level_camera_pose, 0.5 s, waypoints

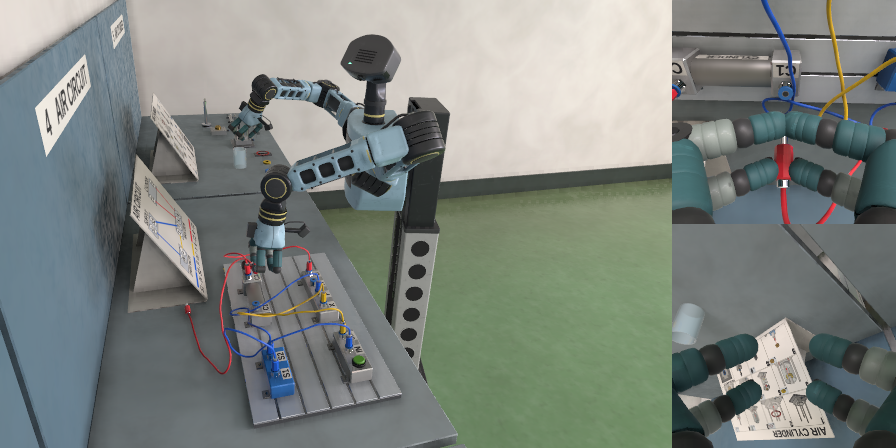R -321 543 1744, -43 87 24, -49 0 -87, 29, tips 19 -23 109, 19 23 109, -19 23 109, -19 -23 109. L -144 614 956, -18 98 -5, 30 0 -95, 0, tips 19 5 107, 19 -5 106, -19 -11 107, -19 11 107. Base. Camera 1586, 2 45 89, 100 -4 0
R420636686457587524451500413029t500500500i500500500m500500500r500500500 L464654489482598495530500405000t500500500i500500500m500500500r500500500 B500500500

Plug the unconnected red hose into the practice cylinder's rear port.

R420636686456587524451500413029 L463661487453588501499501400000t500493495i500510491m500512491r500488491
